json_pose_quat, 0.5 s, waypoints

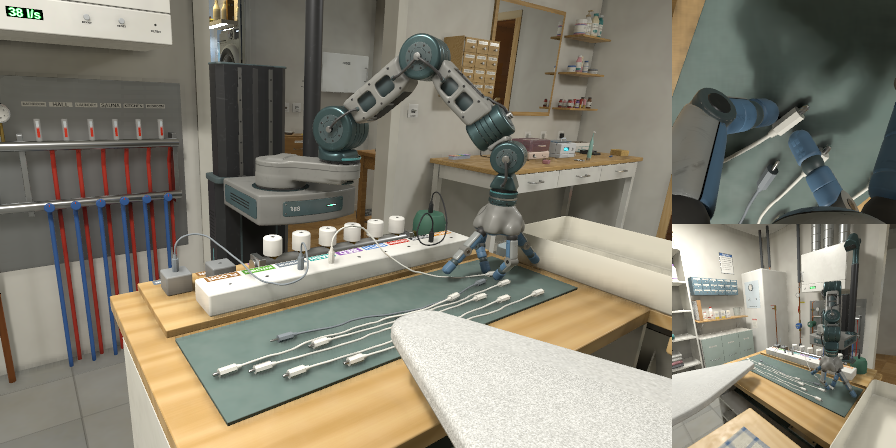R 548 302 803, 0 0 -100, 98 -21 0, 19, tips 0 -19 157, 124 0 138, 0 19 157, -124 0 138. Base. Camera 1155 -541 1180, -80 53 -28, 54 84 4
{"arm": {"position": [0.548, 0.302, 0.803], "rotation": [0.001, -0.778, -0.628, 0.002], "gripper": 0.019, "thumb": [0.000, -0.019, 0.157], "index": [0.124, 0.000, 0.138], "middle": [0.000, 0.019, 0.157], "ring": [-0.124, 0.000, 0.138]}, "base": [0.000, 0.000, 0.000]}

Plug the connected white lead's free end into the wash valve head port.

{"arm": {"position": [0.548, 0.302, 0.802], "gripper": 0.010, "thumb": [0.000, -0.015, 0.156], "index": [0.124, 0.000, 0.139], "middle": [0.000, 0.014, 0.155], "ring": [-0.124, 0.000, 0.139]}}
